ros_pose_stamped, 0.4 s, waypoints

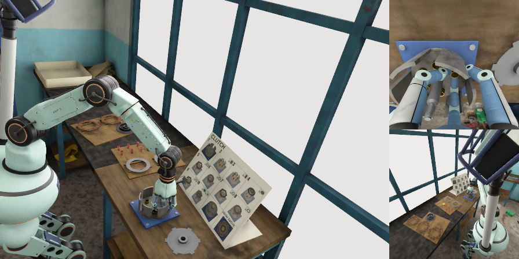R 369 -427 36, 0 1 -100, -50 -87 0, 14, tips 0 -13 146, 14 8 146, -14 9 146. Base. Camera -160 -1184 922, 56 68 -48, 81 -57 15
pose: {position: {x: 0.3687, y: -0.4267, z: 0.0365}, orientation: {x: -0.966, y: 0.259, z: 0.002, w: 0.003}}
gripper: {position: 0.0141}
thumb: {thumb_x: 0.0000, thumb_y: -0.0133, thumb_z: 0.1463}
index: {index_x: 0.0136, index_y: 0.0077, index_z: 0.1461}
middle: {middle_x: -0.0137, middle_y: 0.0085, middle_z: 0.1460}
base: {forward: 0.0000, left: 0.0000, turn_left: 0.000}

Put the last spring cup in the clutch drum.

pose: {position: {x: 0.3688, y: -0.4267, z: 0.0362}, orientation: {x: -0.966, y: 0.259, z: 0.002, w: 0.002}}
gripper: {position: 0.0229}
thumb: {thumb_x: 0.0000, thumb_y: -0.0183, thumb_z: 0.1463}
index: {index_x: 0.0176, index_y: 0.0097, index_z: 0.1461}
middle: {middle_x: -0.0167, middle_y: 0.0105, middle_z: 0.1460}
base: {forward: -0.0001, left: -0.0006, turn_left: 0.001}
